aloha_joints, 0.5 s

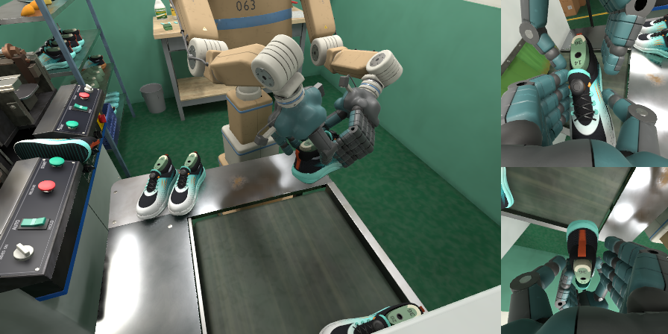R joints 53 15 59 -137 105 10, 660 -132 329, -1 44 -90, -99 -11 -4, 73, tips 0 -51 180, 43 48 183, 14 48 183, -14 48 183, -43 48 183. L joints 38 -1 70 48 -77 11, 658 -55 294, 25 -76 -60, -96 -10 -27, 58, tips 0 47 180, 43 -37 183, 14 -37 183, -14 -37 183, -43 -37 183. Torso joints 703. Camera 1059 -492 747, -66 31 -69, 44 90 -3
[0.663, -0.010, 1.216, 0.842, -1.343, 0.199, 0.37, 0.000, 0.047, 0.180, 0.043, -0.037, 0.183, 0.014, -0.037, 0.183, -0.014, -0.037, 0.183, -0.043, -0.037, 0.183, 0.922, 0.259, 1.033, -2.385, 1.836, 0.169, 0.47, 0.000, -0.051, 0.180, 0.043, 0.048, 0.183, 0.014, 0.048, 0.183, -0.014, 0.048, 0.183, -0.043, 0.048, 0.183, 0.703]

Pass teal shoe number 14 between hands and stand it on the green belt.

[0.662, -0.009, 1.220, 0.844, -1.345, 0.201, 0.28, 0.000, 0.024, 0.175, 0.043, -0.028, 0.181, 0.014, -0.028, 0.181, -0.014, -0.028, 0.181, -0.043, -0.028, 0.181, 0.957, 0.351, 1.050, -2.304, 1.906, 0.173, 0.47, 0.000, -0.051, 0.180, 0.043, 0.047, 0.183, 0.014, 0.047, 0.183, -0.014, 0.047, 0.183, -0.043, 0.047, 0.183, 0.703]
